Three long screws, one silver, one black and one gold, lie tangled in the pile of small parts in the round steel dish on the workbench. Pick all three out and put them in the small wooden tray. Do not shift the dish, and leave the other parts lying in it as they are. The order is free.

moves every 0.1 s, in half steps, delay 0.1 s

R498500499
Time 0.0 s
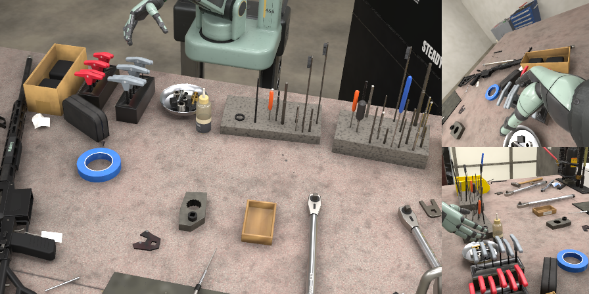C540 R451763701521552417403525491096t515488623i521606624m504606625r487607622e477748764

Rm500498500
Ri498500500m500481499r500489501
Ri496500500m500456485r500458494
Ri495500500m502445462r502437467
Rm502459456r503449447
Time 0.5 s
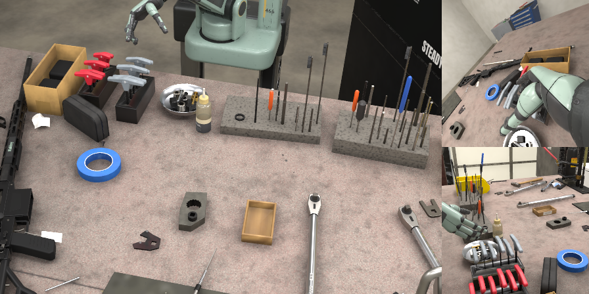C540 R451763701521552417403524491086t515488623i518605624m504572617r487577620e477748764

Ri498500500m502482469r502478457
Rr501496479
Rm500499494r500499493
Ri499500500m500500495r500500495
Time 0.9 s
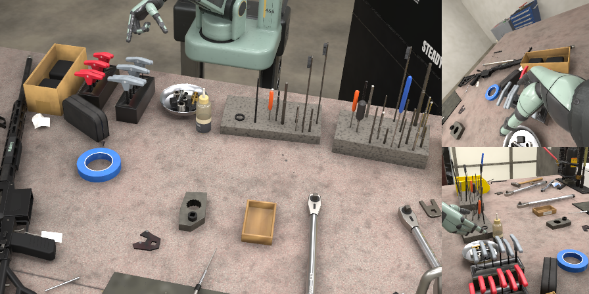C540 R451763701521552417403524491072t515488623i516605624m506543579r490540570e477748764

R501498498503500499500t500503501i500496501
R506498499504502501500t500507501i500493501
R511498498509504501500t500510501i500491501
R519500501513506499500t500511500i500490500
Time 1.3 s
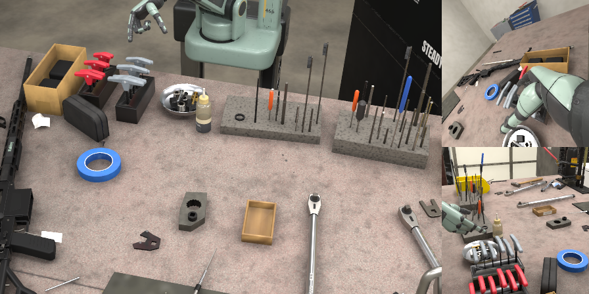C540 R451763701520554418403524492064t515493624i515599625m506544574r490540566e478747764

R528502502517508497500t500509499i500490496
R536508508519508496500t500509494i500490491
R542514509519508496500t500511488i500490487
R544522506519508496500t501511484i501491486
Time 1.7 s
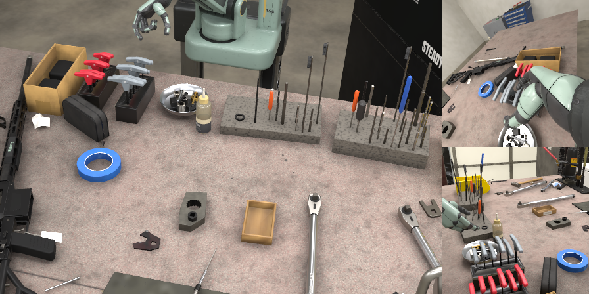C540 R456764702517561423403526499043t515506621i515585619m506544574r490540566e482744761

R542528502519506496500t501510488i501491491
R540532498521506498500t500509493i501491496
R537532496524504500500t500510498i501490500
R534532492525504503500t500505499i500495500
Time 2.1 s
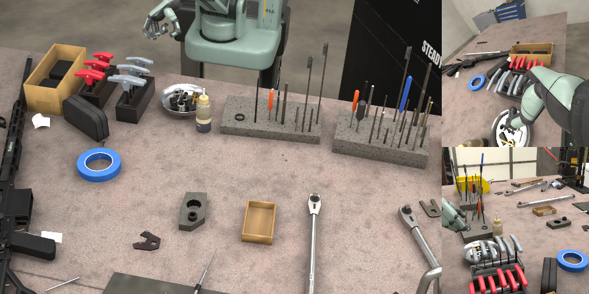C540 R464770703515570430404527507024t516519607i517573608m506544574r490540566e489744758

R531532490527504504500i501495500
R531534487527504504500
R529534486528504505500t501500500i500498500
R527534485527502506500t501503500
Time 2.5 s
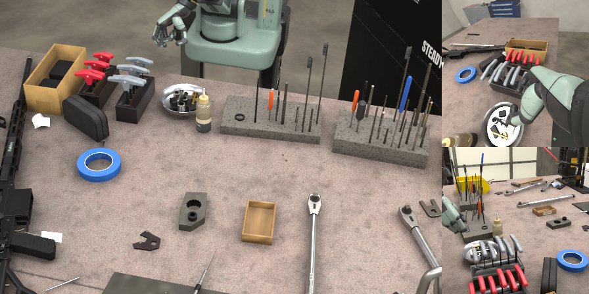C540 R470776702511581442404523514017t516523606i518567608m506543574r490540566e495745751

R525536485527502506500t501504500
R523536484527502506500t500501499i501498499
R523536484529502508500t500504499i501495498m500500498r500500498
R521536483529502508500t499500500i500499500m500500501r501500500
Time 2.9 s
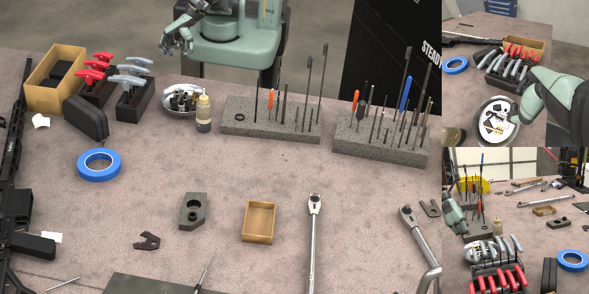C540 R475783700506590457403516519014t517526606i518566607m506543574r490540566e500747742

R520538482527502506500t500503500i500498500m501500500r500500499
R518540481527504506500t500500501i499503501m500500501r500500501
R517542482526504508500
R515544481526502508500
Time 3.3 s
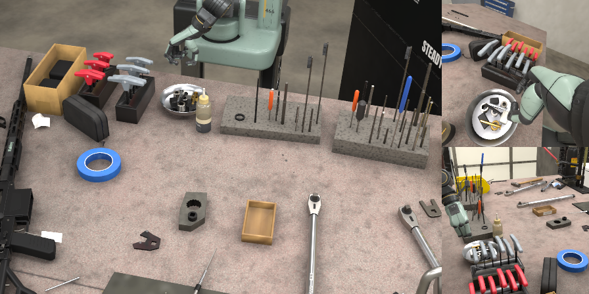C540 R478790697501596473403508523011t517528606i518565607m506543574r490540566e505751732

R511542484520500506500
R507540486517500504500
R504532491
R500524493504502501500
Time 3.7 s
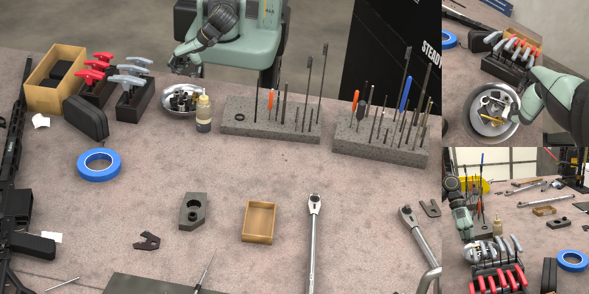C540 R480798695497599485403501524013t517528607i517567608m506543574r490540566e509757723

hold
R498504499
hold
hold
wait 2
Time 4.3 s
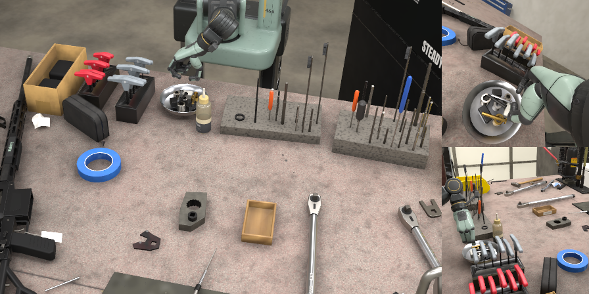C540 R480801695497599486403500525013t517528607i517567608m506543574r490540566e509760722

hold
hold
R497498498
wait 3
R496508492
R494516484502500501500
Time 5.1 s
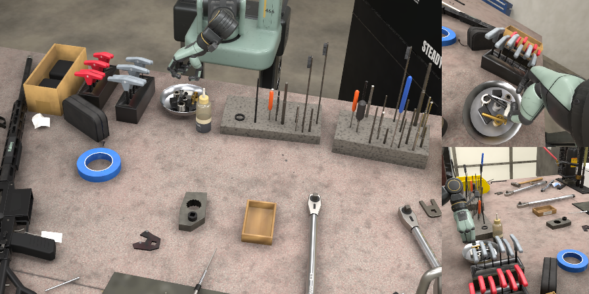C540 R480801695497599486403500525013t517528607i517567608m506543574r490540566e509760722

R489534473
R488548468
R491552474
R494546484
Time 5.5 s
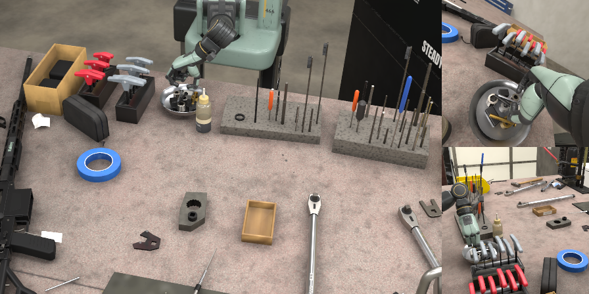C540 R478807690496599487403499525013t517528607i517567608m506543574r490540566e508764718

R496534495
R497524498
R498514499
R498508499t500502500i500498500
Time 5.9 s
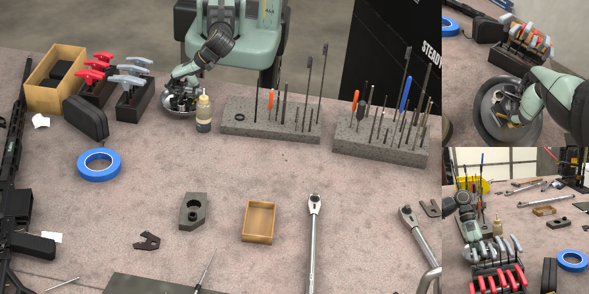C540 R478814689496599487403500525013t517528607i517567608m506543574r490540566e508770716

Rt500505500i500495500
R498504499
Ri501495500
Ri501495500
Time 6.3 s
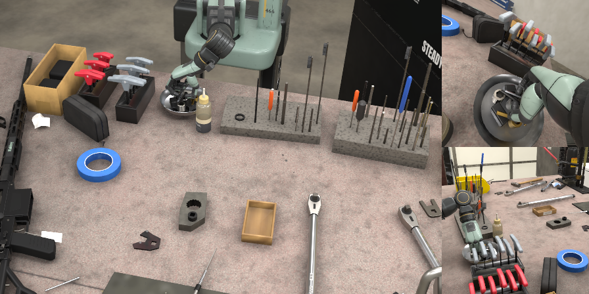C540 R478814689497599487403500525008t517531606i518563608m506543574r490540566e507770716

Rt500502500i501495500
Rt500503500i500495500
Rt500503500i500499500
Rt500500499i500498499
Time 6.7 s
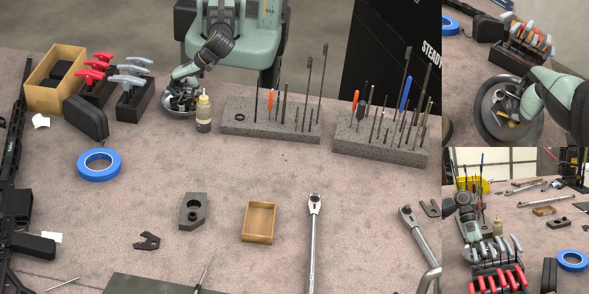C540 R478814689497599487403500525003t517532606i518558609m506543574r490540566e507770716

Rt501502499i501496498m500500498r500500498
Ri501496497m500500497r500500497
Rt500503500i501496498m500500497r500500497
Rm500500497r500500497
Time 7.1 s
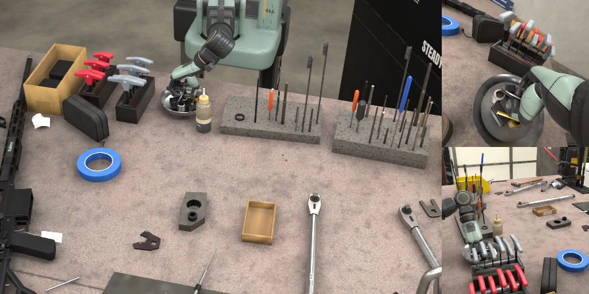C540 R478814689496599487403500525002t518533605i519557607m506543572r490540564e507770716

Ri500496499m500500497r500500497
Rt500502499m500500497
Rr500501498
Rm500501498
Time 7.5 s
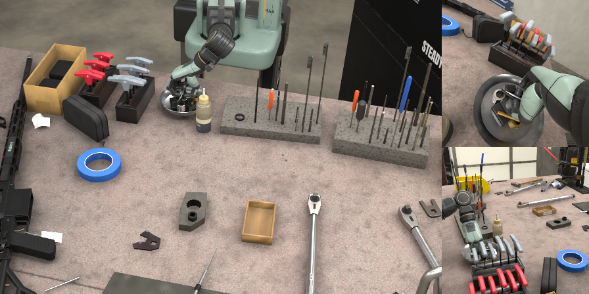C540 R478814689496599487403500525002t518534606i518558608m506543568r490540561e508770716

Rr500501499
hold
Ri501495498
R498500499
R498490499e500490500
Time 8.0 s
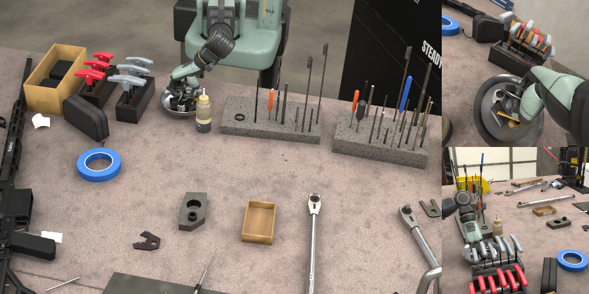C540 R478814689496599487403500525002t518534606i518558608m506544566r490541559e508770716

R498474499e500474500
R498456499e500456500
R500440500t499504499i501494497m500500499r500501499e501444498
R500438500m500500498r500501498e500440500
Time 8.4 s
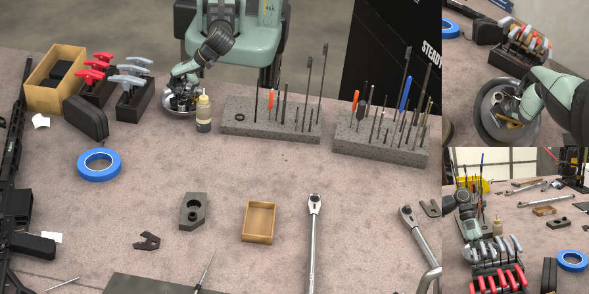C540 R478810689496599487403500525001t518534605i519557608m506544566r490541559e507766716

R500442500i501493497r500501498e500444500
R498446499t500505498m500501498r500501498e500446500
R498446499e498448499
R498454499r500500499e500454500
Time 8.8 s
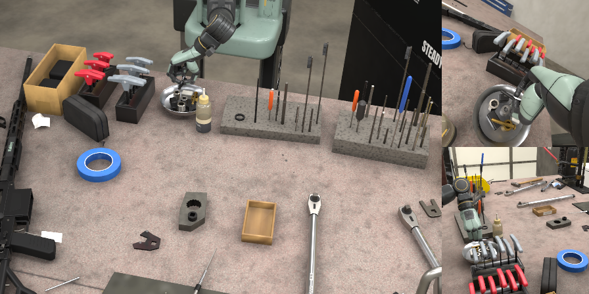C540 R478799689496599487403500525001t517534606i518556609m506545564r490543557e508756716

R497464501i501493495m500500499e500462500
R497476501
hold
R500496500
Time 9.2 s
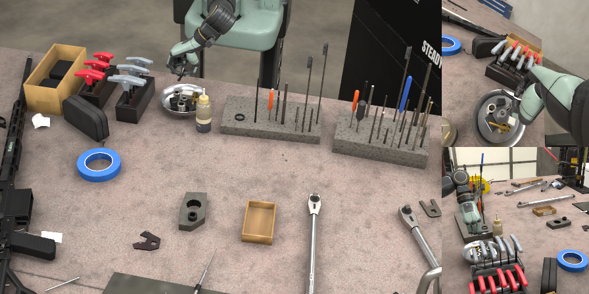C540 R478792689496599487403500525001t517534606i518556609m506545563r490543556e507749716

hold
hold
hold
R501494488495496497500
R503488475489492495500
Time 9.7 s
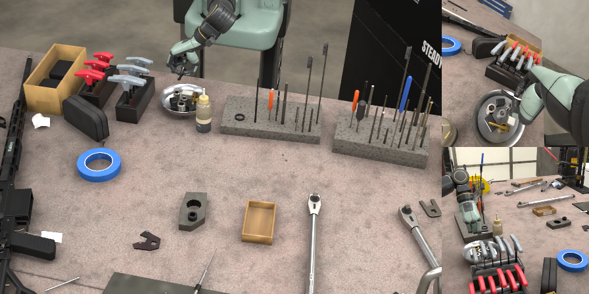C540 R478792689496599487403500525001t517534606i518556609m506545563r490543556e508748716

R510476451477482491500
R514468430467472487500t500504498
R519460409459462486500
R521458398453458487500
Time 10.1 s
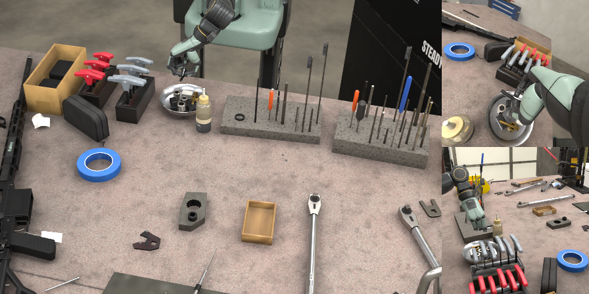C540 R480789681503597475401507515001t517534606i518556609m506545563r490543556e507745717

R524460390449456489500
R526464387450456492500i502493495
R530468382451454498500
R533474377453454502500t500504499
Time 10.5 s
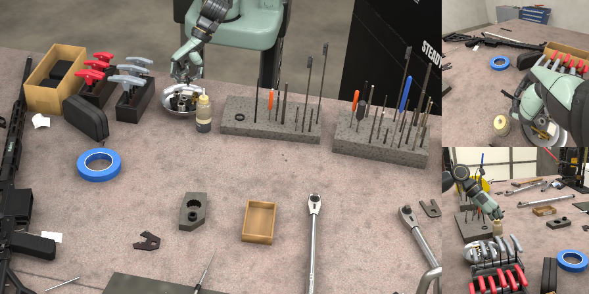C540 R485781661519586452402514485001t517535606i518556609m506545563r490543556e503743716

R537480372454454507500
R541486370456454511500
R543494370459454518500
R546500369465454522500
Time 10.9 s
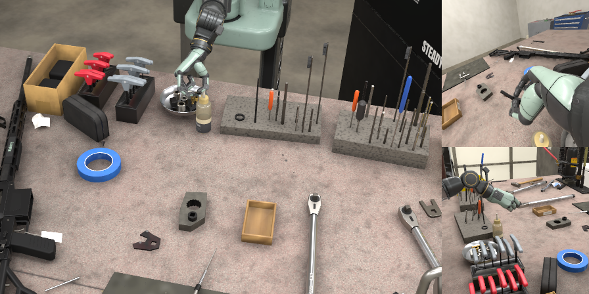C540 R492777638532571438410502456001t517534606i520556609m506545563r490543556e501748708

R549508369469456527500
R552514368473456532500
R554520372478458536500
R556522376483458539500
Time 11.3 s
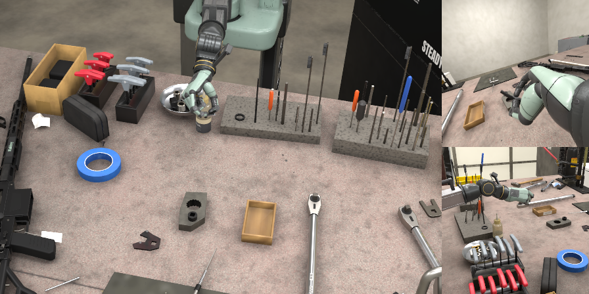C540 R502778614540565435428478434001t517534606i520556609m506545563r490543556e501757691

R558524380489460541500
R559528383492460543500
R561534387497460544500
R561538389500460546500
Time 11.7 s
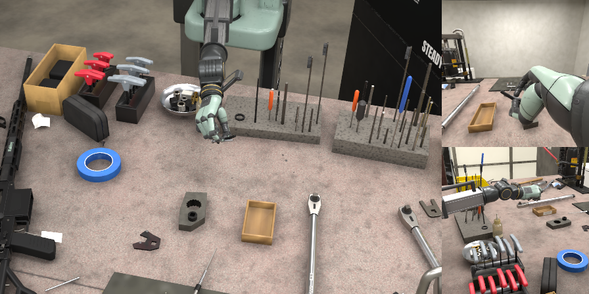C540 R512782592538570440455458422001t517534606i520556609m506545563r490543556e503762670

R562544392505460549500
R565548394509460550500
R565556399512462550500t501504498
R562564406513464548500
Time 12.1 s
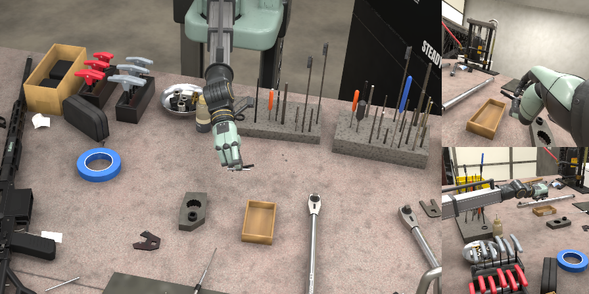C540 R523791573529582450489451414001t517534606i520556609m506545563r490543556e508765647

R551570426513470541500
R539568447510478531500t500504499
R522554471506488519500
R509536487
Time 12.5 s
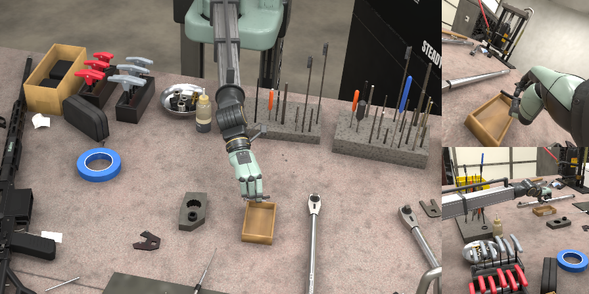C540 R533804559515591461519459411001t518534606i520556609m506545563r490543556e515769627

R502516497
hold
hold
hold
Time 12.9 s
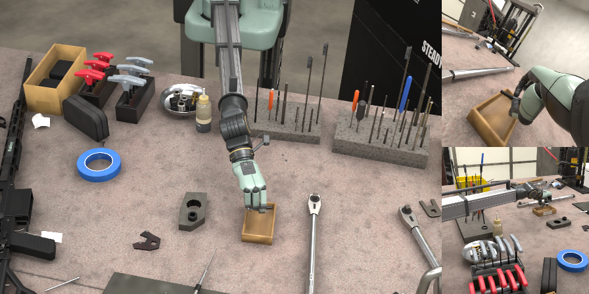C540 R534809557512592463522461411001t518534606i520556609m506545563r490543556e517773625

hold
hold
hold
R498496503
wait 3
R502508501501500503500
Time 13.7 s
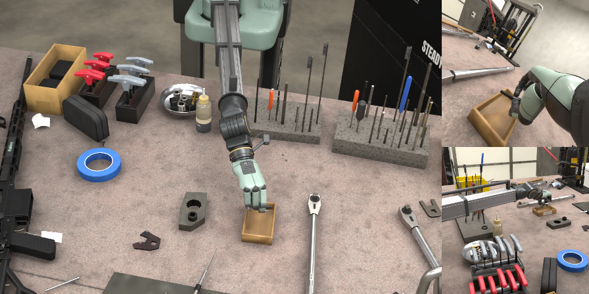C540 R534808557512592463522461411001t518534606i520556609m506545563r490543556e517773625

R504518501502498504500
R506530502501498506500
R503534502501498506500
R503530502
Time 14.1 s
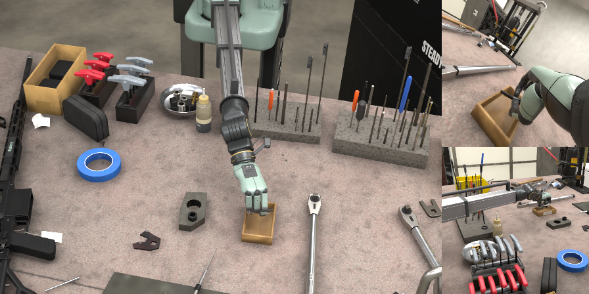C540 R535812558510593463524462411001t518534606i520556609m506545563r490543556e518775625

R501520503
Rt501504498
R497502501
Rt501504499
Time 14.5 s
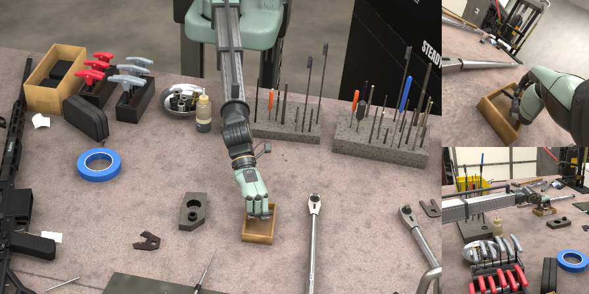C540 R535816558509593464525463411001t518534606i520556608m506545563r490543556e518778625

hold
hold
hold
R500502500
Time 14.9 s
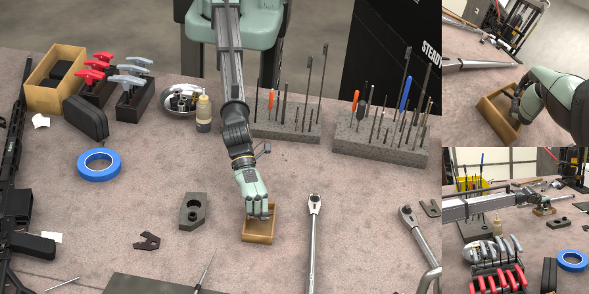C540 R535816558509593464525463411001t518534606i520556608m506545563r490543556e518779625

R500508500
R502510501
R499510502
R499506502
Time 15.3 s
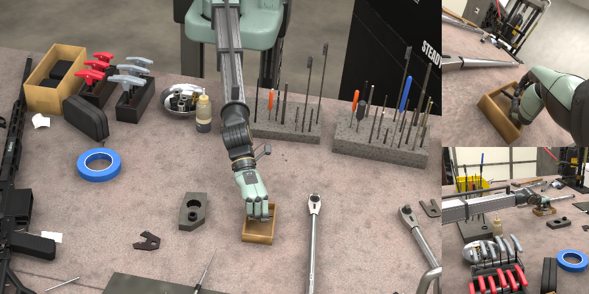C540 R535818558509593464525463411001t518534606i520556608m506545563r490543556e519780625

R499504502t500504499i500495497
Rt500501500i500498499
Rt500499500i500501500
R498496499
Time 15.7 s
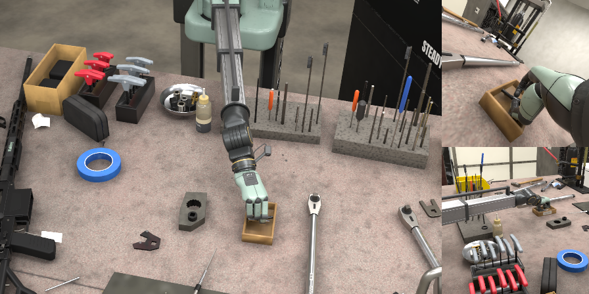C540 R535819558509593464525463411002t518534607i519556609m506545563r490543556e519781625

Rt500499500i500501500
Rt500499500i500501500
Rt500497500i500504500m500500501r500500501
R499498502i499506500m500499505r500498505
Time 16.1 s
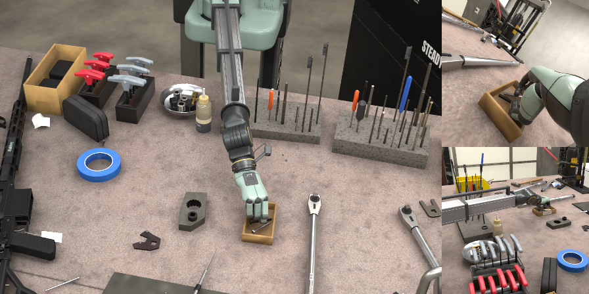C540 R535819558509593464525463411004t518532607i519557609m506545563r490543556e519781625

Rt500499500m500500506r500497506
Rm500500506r500498507
Ri499500499m500500506
R497492501m500499505r500500503
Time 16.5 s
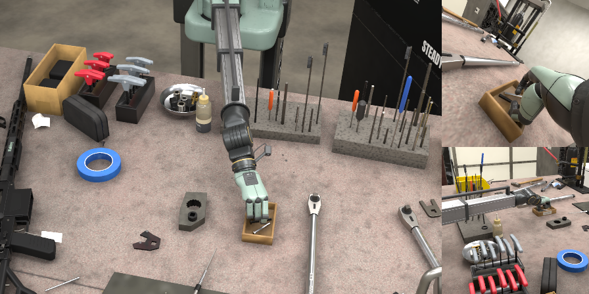C540 R535819558509593464525463411008t518531607i518563609m506545569r490540563e519781625

R497484501m500500502r500500502
R497466501t499501500m500500502
R498446503499502497500
R491416513496504492500
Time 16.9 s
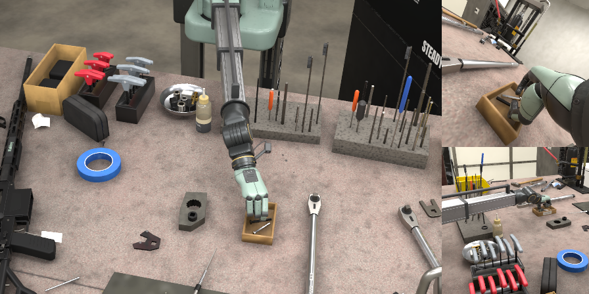C540 R535815558509593464524462411007t518531607i518562608m506544573r490540566e519779625

R481394528492510483500
R465392554488518472500
R455402576484526460500
R446420594484530453500
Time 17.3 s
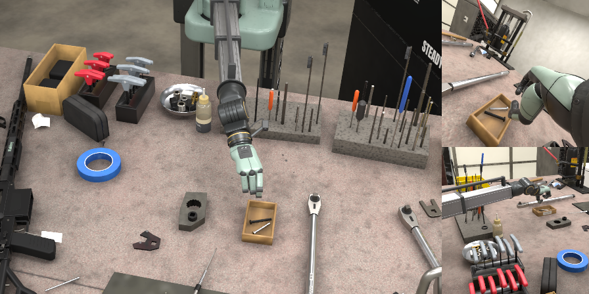C540 R532797564517589458512456411007t517531607i518562608m506544574r490540566e516767632

R443432601485532451500
R444444607490534452500
R446452611492536451500
R446458614496536453500
